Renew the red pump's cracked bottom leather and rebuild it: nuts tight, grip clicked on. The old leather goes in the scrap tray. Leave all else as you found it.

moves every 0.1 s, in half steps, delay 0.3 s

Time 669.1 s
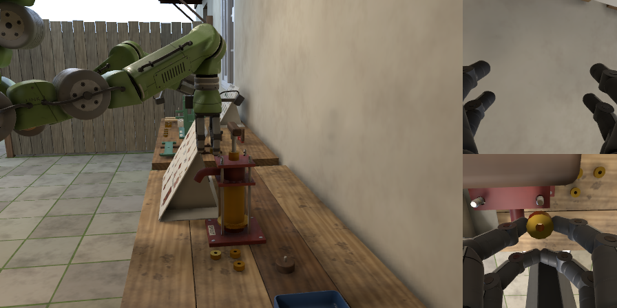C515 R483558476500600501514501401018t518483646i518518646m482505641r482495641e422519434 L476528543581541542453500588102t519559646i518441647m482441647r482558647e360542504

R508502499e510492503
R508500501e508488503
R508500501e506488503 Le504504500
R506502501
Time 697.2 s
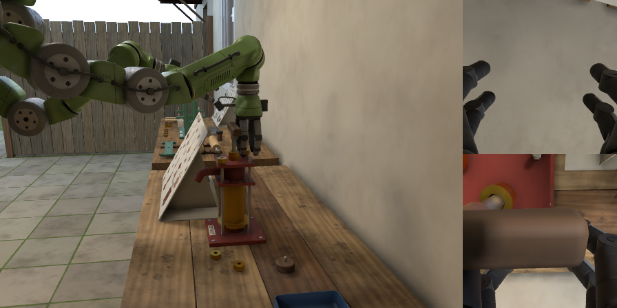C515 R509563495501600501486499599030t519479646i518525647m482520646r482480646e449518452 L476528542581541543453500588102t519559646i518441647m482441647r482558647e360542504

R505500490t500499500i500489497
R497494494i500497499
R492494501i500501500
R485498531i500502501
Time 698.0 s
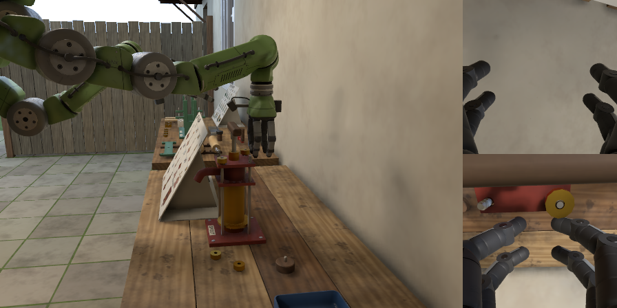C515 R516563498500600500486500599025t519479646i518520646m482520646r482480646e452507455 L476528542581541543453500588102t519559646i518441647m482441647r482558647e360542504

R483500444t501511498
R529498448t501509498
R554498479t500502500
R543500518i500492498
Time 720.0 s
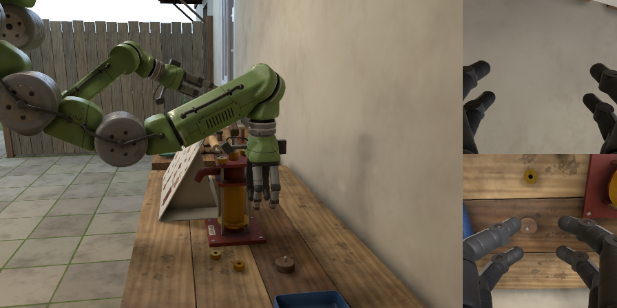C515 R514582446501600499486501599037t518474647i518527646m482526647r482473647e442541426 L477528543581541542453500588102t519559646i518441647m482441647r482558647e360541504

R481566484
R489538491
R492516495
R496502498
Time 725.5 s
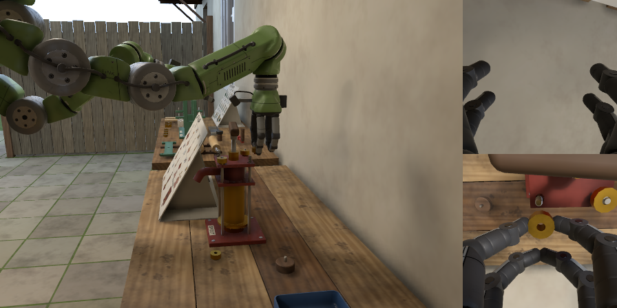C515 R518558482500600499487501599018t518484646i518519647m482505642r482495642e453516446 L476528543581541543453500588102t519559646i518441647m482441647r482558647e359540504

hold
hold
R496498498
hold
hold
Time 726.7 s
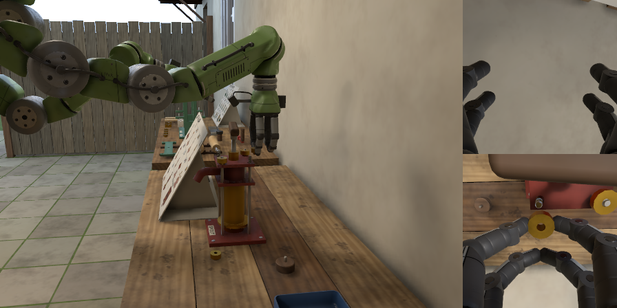C515 R518558481500600500486500599018t518484646i518519647m482505642r482495642e452517445 L476528543581541543453500588102t519559646i518441647m482441647r482558647e359540504

R486500495i499465482
R486500497
R490502497
R494504497
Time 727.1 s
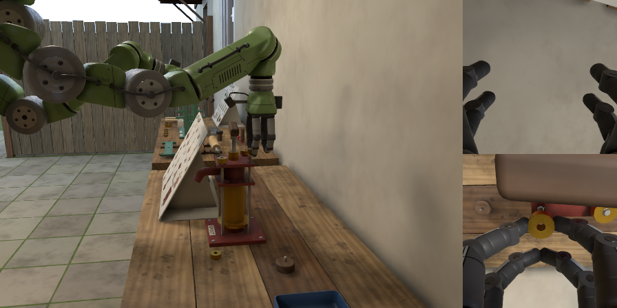C515 R516559480500600500486500599018t518484646i518519647m482505642r482495642e451520445 L476528543581541543453500588102t519559646i518441647m482441647r482558647e359540504

R496504498
R496504498
R498502498
R498502498
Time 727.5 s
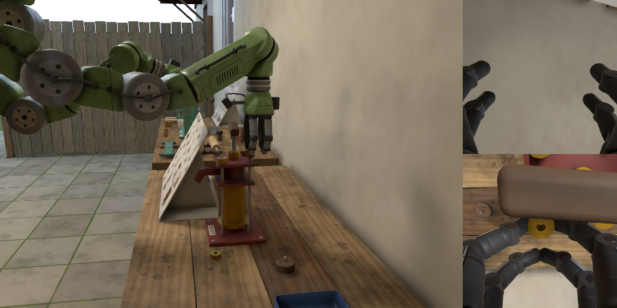C515 R514559480500600500486500599018t518484646i518519647m482505642r482495642e450521444 L476528543581541543453500588102t519559646i518441647m482441647r482558647e359540504

R498504498
R496508498
R496508498
R496510498
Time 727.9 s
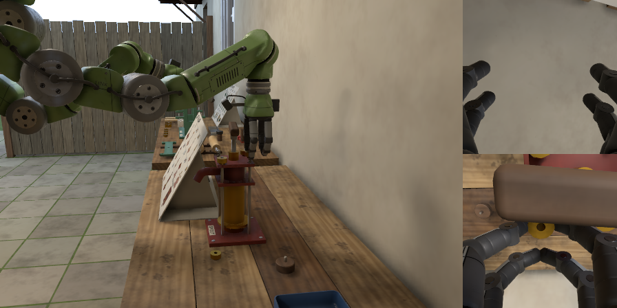C515 R514561480500600500486500599018t518484646i518519647m482505642r482495642e450522444 L476528543581541543453500588102t519559646i518441647m482441647r482558647e359540504

R498508498
R498502498
hold
hold
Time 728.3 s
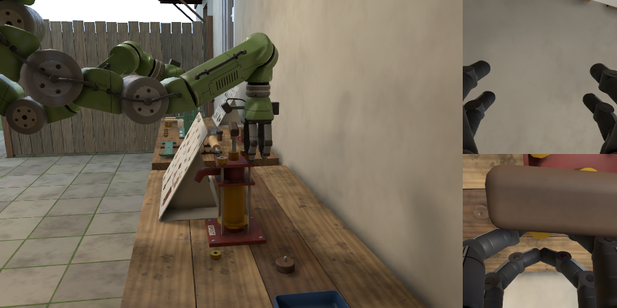C515 R514563480500600500486500599018t518484646i518519646m482505642r482495642e449523444 L476528543581541543453500588102t519559646i518441647m482441647r482558647e359540504

R496500498500508500500t501517493i499473488m500484492r500516492
R496500498500516500500t500506498i500490497m500494498r500506498
R496500498500516500500t500499500i500501500m500501500r500499500
R496500498500510500500
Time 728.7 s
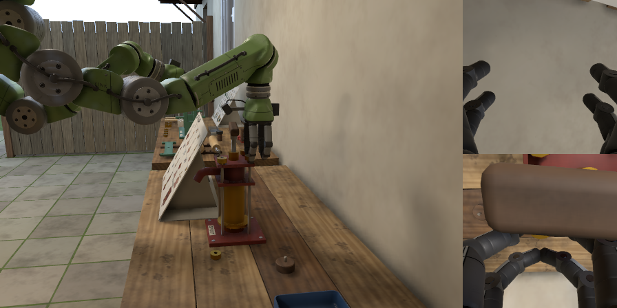C515 R514563480500600500488500599018t518484646i518519647m482505643r482495642e449523444 L476528543581541543453500588102t519559646i518441647m482441647r482558647e359540504

R498500500500500500500t500499499i500502500m500501499r500499499
R500500504500490500500t500499500i500502500m500502500r500498500
R512498517500486500500t500498500i500503500m500503500r500497500
R517496530500486500500t500498500i500502500m500502500r500498500
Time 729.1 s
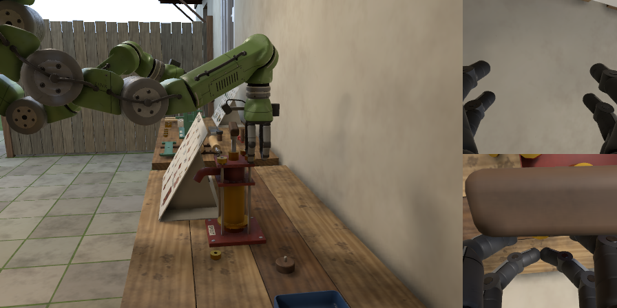C515 R514563480500600500495500600023t518482647i518520647m482507643r482493643e449523444 L476528543581541543453500588102t519559646i518441647m482441647r482558647e359540504

R487494527t500500499i500499500
R453496510t500503498
R456498474t501507498
R485498446t501512497
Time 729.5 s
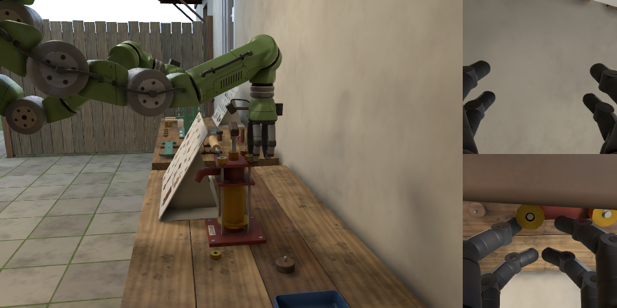C515 R516563484500600499486501599033t517473648i518523647m482509643r482490643e451519447 L477528542581541543453500588102t519559646i518441647m482441647r482558647e359540504

R531496451t500509498
R554498479t500502500m500507502r500494502
R544500520t500499501i500492498
R507502551i500487497
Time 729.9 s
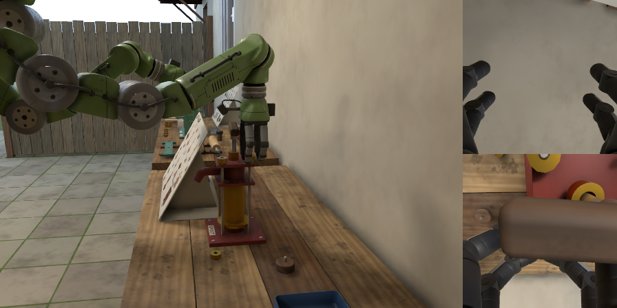C515 R512563478500600500485500599028t518480645i518524647m482509643r482490643e447525443 L476528543581541543453500588102t519559646i518441647m482441647r482558647e359540504

R461498547r500497501
R436494516t500499500i500499500m500503501r500496501
R448498473t501503499m500503501r500497501
R483498448t502510498i500502501
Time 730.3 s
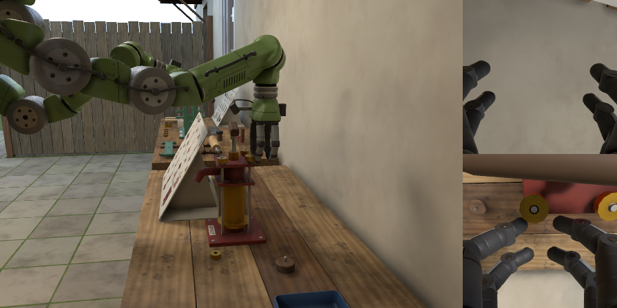C515 R517563484500600499486501599027t517476647i518519646m482516645r482485645e451519447 L478529543581541543453500588102t519559646i518441647m482441647r482558647e359540504

R530496453t501507499e520478476 Le506502501
R558500481t500501500m500502501r500498501
R546502520i500493498
R509504549i500488497m500501500
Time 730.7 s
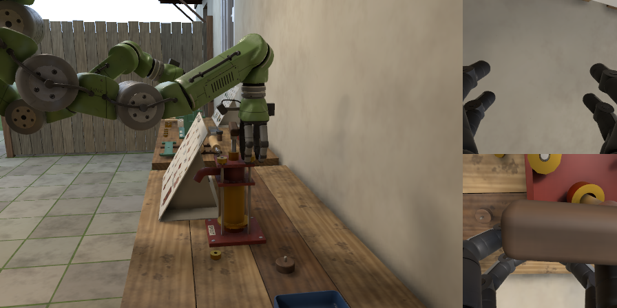C515 R512563478500600500486500599028t518479646i518524647m482518646r482482645e447526443 L476528542581541543453500588102t519559646i518441647m482441647r482558647e359540504

R462498545t500499500
R436494516i500499500m500501500r500499500
R448496473
R481496448502500500500t502510498
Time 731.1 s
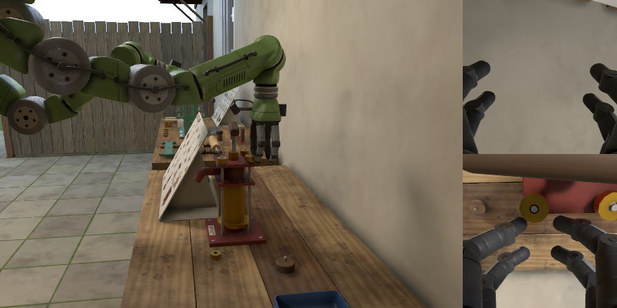C515 R518564484499600499486501599025t518479647i518521646m482520646r482480646e452517446 L477529543581541543453500588102t519559646i518441647m482441647r482558647e360541504

R530498453
R558502481t500501500
R548502521
R511502549i500488498
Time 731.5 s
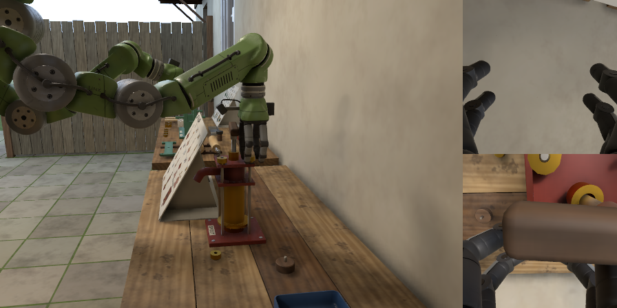C515 R512563477500600501485499599031t519480646i518526648m482520646r482480646e448524442 L475528543581541543453500588102t519559646i518441647m482441647r482558647e359540504

R462498545i500494499
R434494516i500499500
R448496473
R483498446t502510498
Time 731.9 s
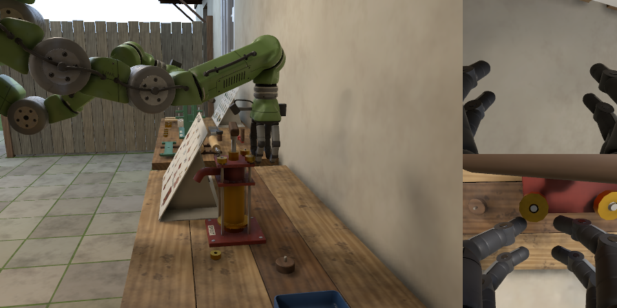C515 R518564484499600500485500599025t518479647i518521647m482520646r482480646e452517446 L477529543581541543453500588102t519559646i518441647m482441647r482558647e360540504

R532498453t501507498
R558502481t500501500
R546502520
R509502549i500488497
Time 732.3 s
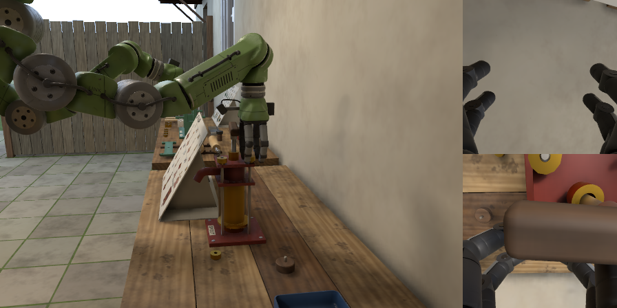C515 R511563478501600501485499599029t519479647i518524647m482521646r482480646e447525443 L475528542581541543453500588102t519559646i518441647m482441647r482558647e359540504

R462498545i500493498
R436494516i500498500
R448496473i500501500
R483498448t502510497
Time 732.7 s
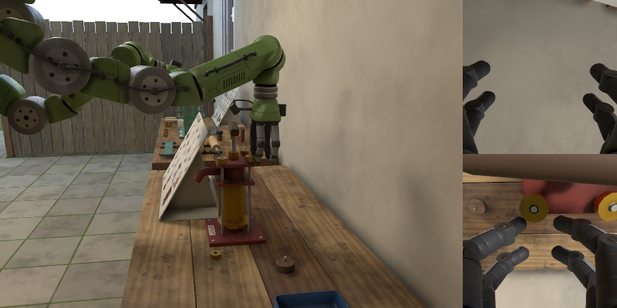C515 R518564484499600500485500599026t518479647i518521646m482521646r482480646e452518446 L477529543581541543453500588102t519559646i518441647m482441647r482558647e360540504

R532498453t501507498i500501500
R561500475t500501499
R553500487t500499500
Rt500499501i500487498
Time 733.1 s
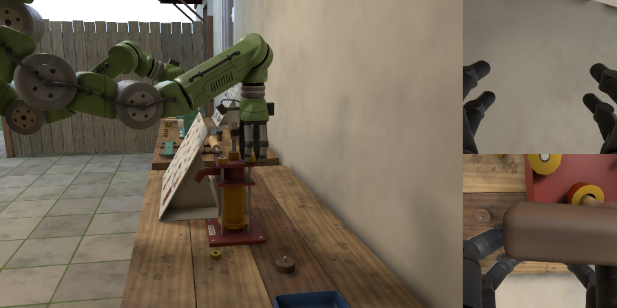C515 R512563477500600501485499599031t519480646i518527647m482521646r482480646e448524442 L475528543581541543453500588102t519559646i518441647m482441647r482558647e359540504

Ri500488498
Ri500496499
Ri500501500
hold
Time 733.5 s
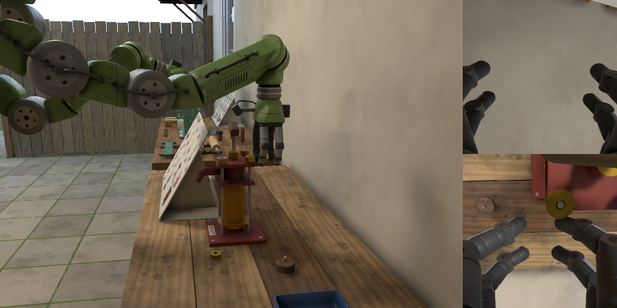C515 R520564476499600500486500599026t519479646i518521647m482521646r482480646e453519442 L477529543581541542453500588102t519559646i518441647m482441647r482558647e360541504

R496500502
R494500503
Ri500503501
hold
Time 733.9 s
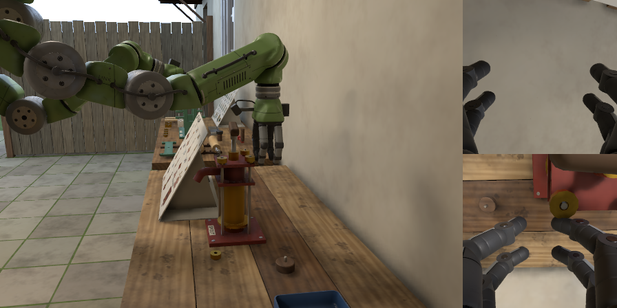C515 R520563476500600500486500599024t519479647i518519646m482521646r482480646e452520442 L476528543581541542453500588102t519559646i518441647m482441647r482558647e359540504

Ri500504501
Ri500504501
R491498513i500504501
R484498545i500505501
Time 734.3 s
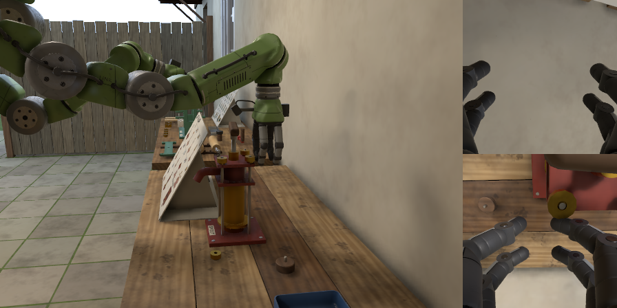C515 R520563476500600500486500599023t519479647i518519646m482521646r482480646e452520442 L477528543581541543453500588102t519559646i518441647m482441647r482558647e359540504

R468498559
R448498541i500502500
R441500505i500498499
R461502466
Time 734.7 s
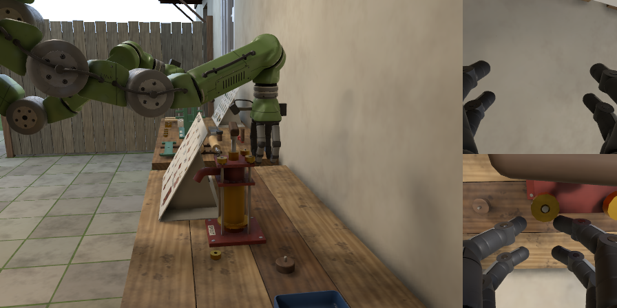C515 R518563482500600500486500599027t519479647i518523647m482521646r482480646e452519444 L477528542581541543453500588102t519559646i518441647m482441647r482558647e359540504

R501500446t501513497i500498500
R544498456t500505498
R555500493t500500499
R533500533t500498500i500491498
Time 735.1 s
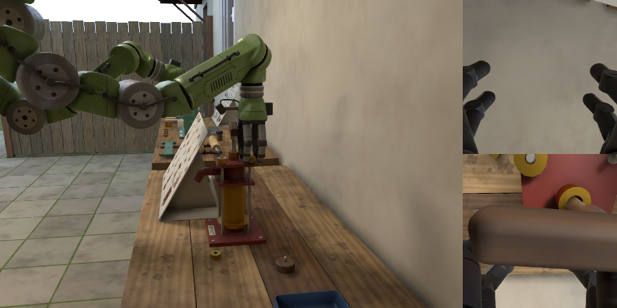C515 R511563480501600500485500599028t519478647i518522646m482521646r482480646e446525445 L476528542581541543453500588102t519559646i518441647m482441647r482558647e359540504

R493500552i500489497
R450498538i500496499
R438496502t500501500i500499500
R455498466i500501501
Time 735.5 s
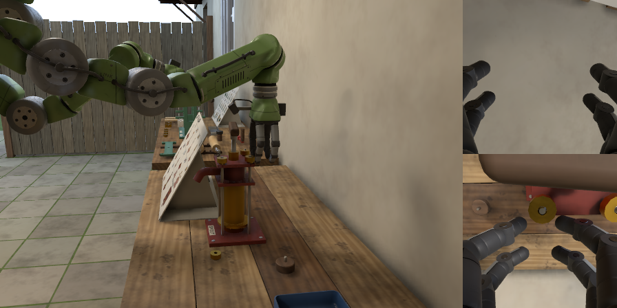C515 R517563483499600500486500599026t519478646i518521646m482521646r482480646e452518446 L477529543581541543453500588102t519559646i518441647m482441647r482558647e360540504

R499496448t501512498
R544498458t500505499
R557502493t500501500
R537500532t500498500
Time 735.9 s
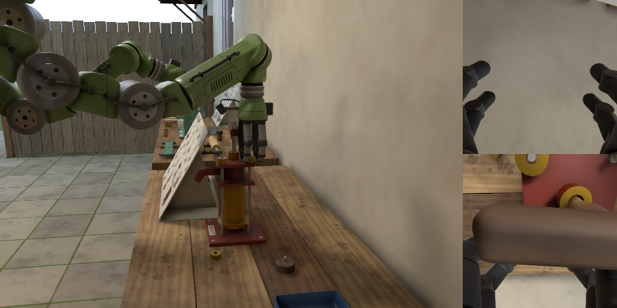C515 R510563480501600500485500599026t519478647i518520647m482521646r482479646e446525444 L476528542581541543453500588102t519559646i518441647m482441647r482558647e359540504

R493502552i500489497
R450498538i500496498
R438494502i500499499
R455498464t501507499i500501500
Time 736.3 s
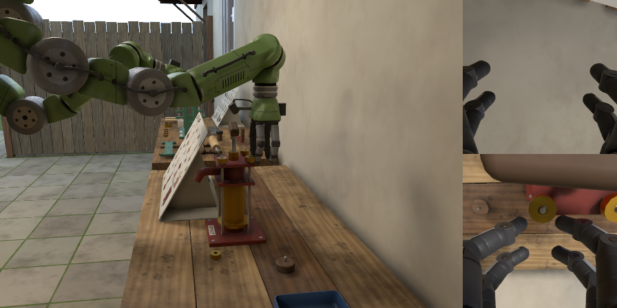C515 R517563483499600500486500599026t519479646i518521647m482521646r482479646e452518446 L477529543581541543453500588102t519559646i518441647m482441647r482558647e360540504

R497496447t501512498i500501501
R542498460t500505499
R557500493t500501500
R537502532t500499500
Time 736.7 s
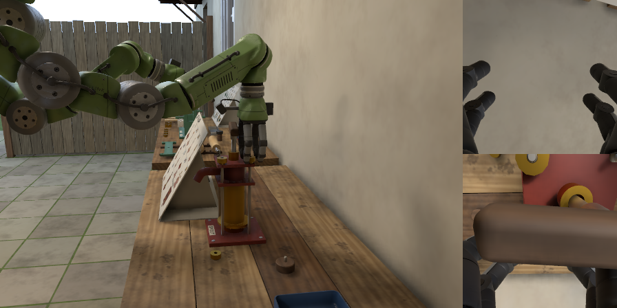C515 R511563478501600500485500599025t519479647i518521646m482521646r482479646e447526443 L476528542581541543453500588102t519559646i518441647m482441647r482558647e359540504

R495502552i500489497
R450498540t500499500i500496499
R438494502i500499500
R453498464
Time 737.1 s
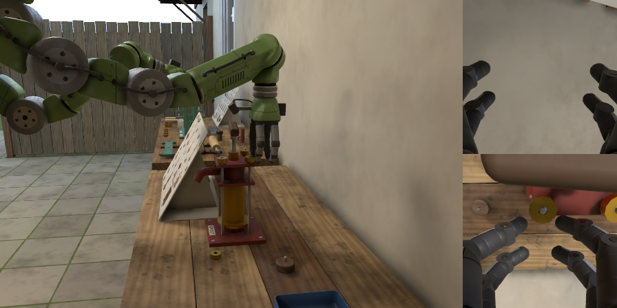C515 R518563482499600500486500599026t519480646i518523647m482521646r482479646e452519445 L477529543581541543453500588102t519559646i518441647m482441647r482558647e360540504

R497496447t501512498i500501500
R542498460t500505499
R560500481t500501500
R547500488t500499500i500493499
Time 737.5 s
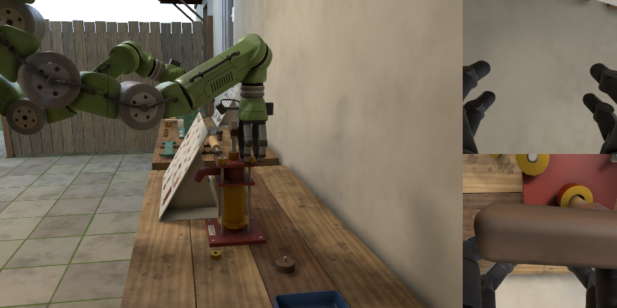C515 R511563478501600500485500599026t519479646i518521647m482521646r482479646e447526443 L476528542581541543453500588102t519559646i518441647m482441647r482558647e359540504

Ri500488498
Rt500499500i500489498
Ri500495499
R490496499i500499500
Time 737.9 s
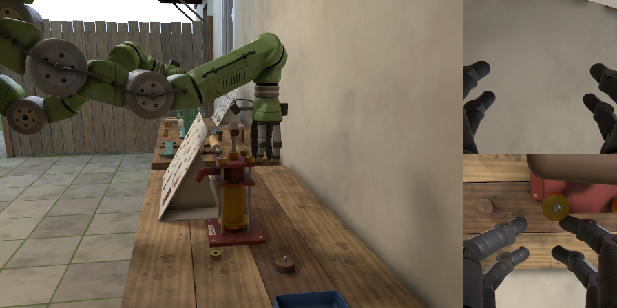C515 R519563477499600500486500599029t518480646i518525647m482521646r482479646e453520443 L477529543581541542453500588102t519559646i518441647m482441647r482558647e360540504

Ri500501500
hold
hold
hold
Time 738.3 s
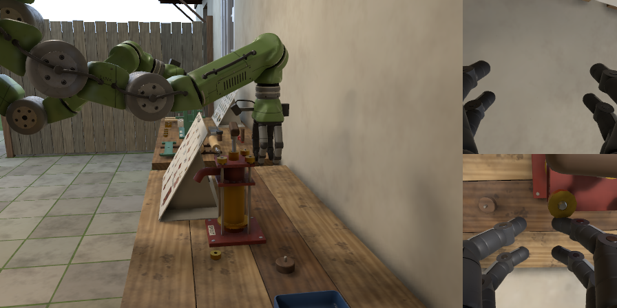C515 R520563476500600500486500599024t518479646i518520647m482521646r482479646e452521442 L476528543581541543453500588102t519559646i518441647m482441647r482558647e359540504

Ri500502500
hold
Ri500502500
hold
